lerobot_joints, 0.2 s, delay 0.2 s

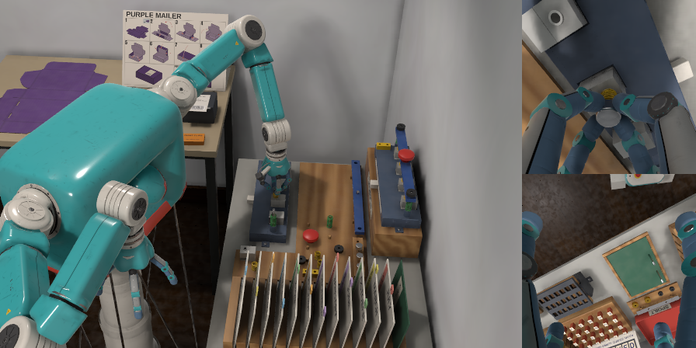R joints 68 64 -27 136 -65 115 -128, 282 -249 401, 0 1 -100, 79 62 0, 126, tips 0 -73 123, 72 0 123, 0 72 123, -72 0 123. L joints 55 102 -105 124 69 -40 79, 235 494 84, 1 1 -100, -79 -61 -1, 14, tips 0 13 122, 14 0 123, 0 -14 122, -13 0 122. Torso joints 555. Base. Camera 896 -935 1388, -35 70 -62, 89 45 1
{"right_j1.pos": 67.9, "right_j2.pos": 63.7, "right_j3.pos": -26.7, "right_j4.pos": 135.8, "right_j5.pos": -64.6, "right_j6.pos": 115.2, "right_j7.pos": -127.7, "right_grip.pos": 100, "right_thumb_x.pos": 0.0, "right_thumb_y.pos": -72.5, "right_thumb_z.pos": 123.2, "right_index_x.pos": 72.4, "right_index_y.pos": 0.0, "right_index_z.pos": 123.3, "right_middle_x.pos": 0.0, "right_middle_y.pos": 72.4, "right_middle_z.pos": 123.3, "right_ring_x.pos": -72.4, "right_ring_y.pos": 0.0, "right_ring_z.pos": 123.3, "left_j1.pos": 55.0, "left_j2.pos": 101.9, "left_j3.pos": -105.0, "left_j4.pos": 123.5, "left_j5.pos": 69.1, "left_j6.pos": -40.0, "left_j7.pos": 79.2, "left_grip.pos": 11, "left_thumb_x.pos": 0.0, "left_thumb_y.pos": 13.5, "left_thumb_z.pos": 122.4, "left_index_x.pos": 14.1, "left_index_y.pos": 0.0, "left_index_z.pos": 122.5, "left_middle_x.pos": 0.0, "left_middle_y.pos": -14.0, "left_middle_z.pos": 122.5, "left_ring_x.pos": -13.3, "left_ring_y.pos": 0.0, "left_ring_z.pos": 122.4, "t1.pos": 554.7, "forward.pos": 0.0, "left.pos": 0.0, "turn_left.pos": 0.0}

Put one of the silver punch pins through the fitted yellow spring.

{"right_j1.pos": 67.9, "right_j2.pos": 63.6, "right_j3.pos": -26.7, "right_j4.pos": 135.8, "right_j5.pos": -64.6, "right_j6.pos": 115.2, "right_j7.pos": -127.7, "right_grip.pos": 100, "right_thumb_x.pos": 0.0, "right_thumb_y.pos": -72.5, "right_thumb_z.pos": 123.2, "right_index_x.pos": 72.3, "right_index_y.pos": 0.0, "right_index_z.pos": 123.3, "right_middle_x.pos": 0.0, "right_middle_y.pos": 72.3, "right_middle_z.pos": 123.3, "right_ring_x.pos": -72.3, "right_ring_y.pos": 0.0, "right_ring_z.pos": 123.3, "left_j1.pos": 54.9, "left_j2.pos": 101.8, "left_j3.pos": -105.0, "left_j4.pos": 123.6, "left_j5.pos": 68.6, "left_j6.pos": -40.0, "left_j7.pos": 79.5, "left_grip.pos": 16, "left_thumb_x.pos": 0.0, "left_thumb_y.pos": 16.7, "left_thumb_z.pos": 122.8, "left_index_x.pos": 17.4, "left_index_y.pos": 0.0, "left_index_z.pos": 122.8, "left_middle_x.pos": 0.0, "left_middle_y.pos": -17.3, "left_middle_z.pos": 122.8, "left_ring_x.pos": -16.6, "left_ring_y.pos": 0.0, "left_ring_z.pos": 122.9, "t1.pos": 554.5, "forward.pos": 0.0, "left.pos": 0.0, "turn_left.pos": 0.0}
